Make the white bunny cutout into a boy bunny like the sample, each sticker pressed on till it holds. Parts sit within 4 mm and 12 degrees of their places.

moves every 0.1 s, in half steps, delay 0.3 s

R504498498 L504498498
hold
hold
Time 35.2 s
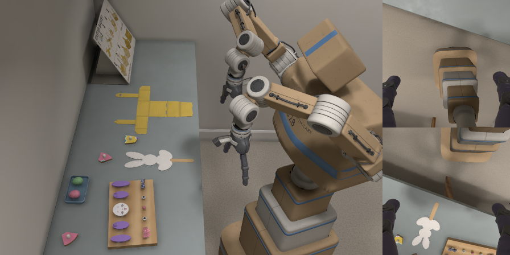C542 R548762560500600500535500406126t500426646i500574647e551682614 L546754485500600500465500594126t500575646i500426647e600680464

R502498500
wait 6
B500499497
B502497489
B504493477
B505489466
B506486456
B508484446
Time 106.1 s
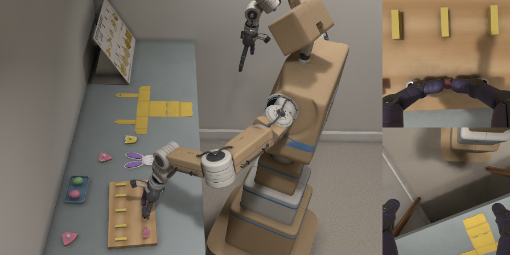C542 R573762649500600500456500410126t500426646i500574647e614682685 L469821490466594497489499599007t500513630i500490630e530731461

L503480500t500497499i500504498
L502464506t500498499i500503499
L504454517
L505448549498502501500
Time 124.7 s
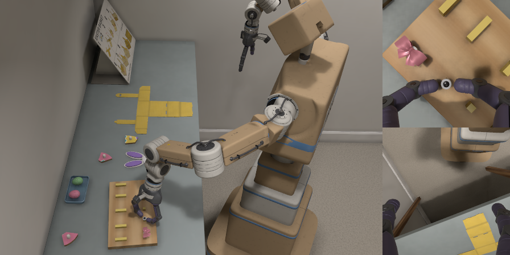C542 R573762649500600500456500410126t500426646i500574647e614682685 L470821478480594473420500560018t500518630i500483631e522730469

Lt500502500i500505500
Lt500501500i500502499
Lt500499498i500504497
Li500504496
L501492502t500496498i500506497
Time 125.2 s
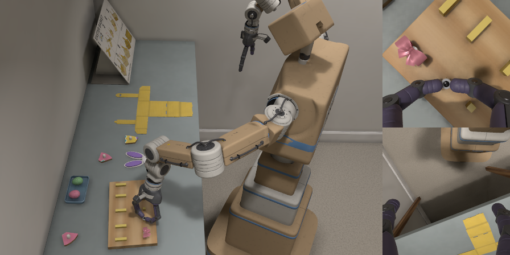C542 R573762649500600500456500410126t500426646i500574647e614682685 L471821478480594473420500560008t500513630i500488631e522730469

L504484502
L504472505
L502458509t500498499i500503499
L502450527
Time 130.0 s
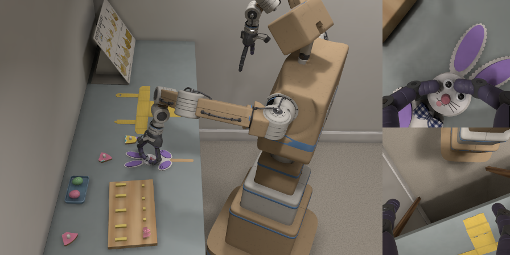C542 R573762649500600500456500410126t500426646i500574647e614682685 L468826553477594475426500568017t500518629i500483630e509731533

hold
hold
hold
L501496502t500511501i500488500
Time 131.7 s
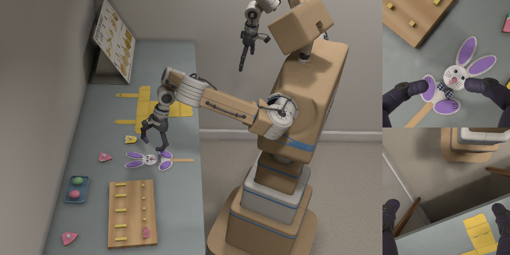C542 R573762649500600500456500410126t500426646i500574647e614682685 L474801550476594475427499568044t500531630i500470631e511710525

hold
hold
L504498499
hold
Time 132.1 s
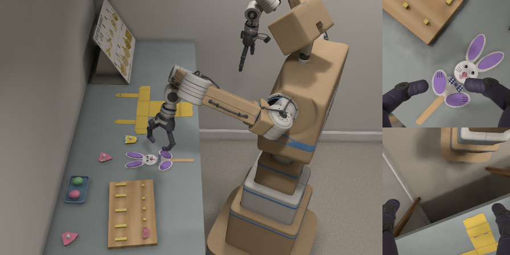C542 R573762649500600500456500410126t500426646i500574647e614682685 L479799548477594475426500568044t500531630i500470631e512706522

hold
hold
hold
hold
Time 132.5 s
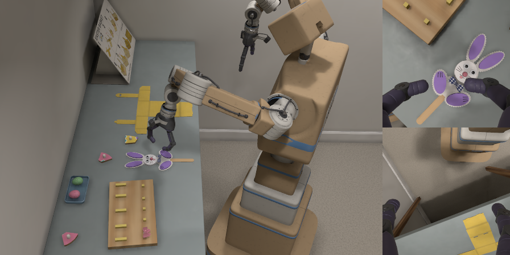C542 R573762649500600500456500410126t500426646i500574647e614682685 L480799548477594475426500568044t500531630i500470631e512706522

hold
hold
hold
hold
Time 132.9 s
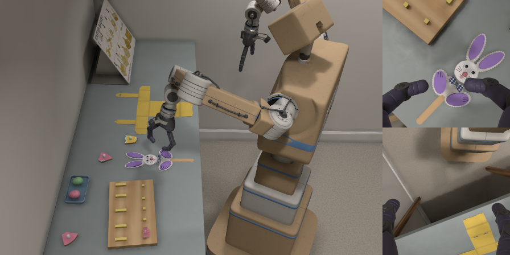C542 R573762649500600500456500410126t500426646i500574647e614682685 L480799548477594475426500568044t500531630i500470631e512706522

hold
hold
hold
hold
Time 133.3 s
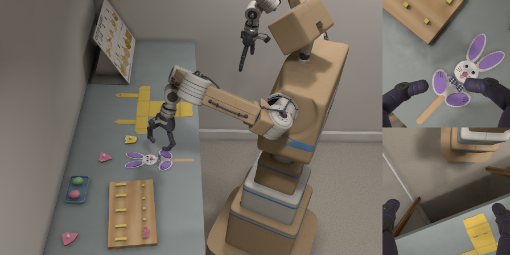C542 R573762649500600500456500410126t500426646i500574647e614682685 L480799548477594475426500568044t500531630i500470631e512706522

done
